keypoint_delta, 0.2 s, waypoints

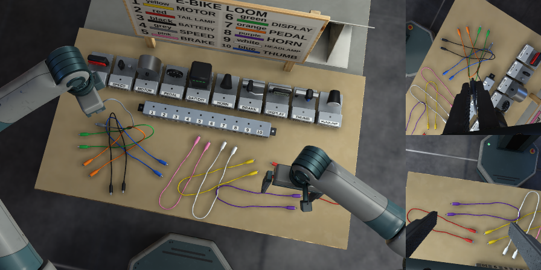R 235 1194 97, -3 98 -17, -98 0 19, 128. L -292 1038 317, -3 100 -1, -47 -1 88, 12. Base. Camera 2308, -1 98 22, 100 1 0

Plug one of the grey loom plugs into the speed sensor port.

R500500500 L490415483535498509531498533 B500500500
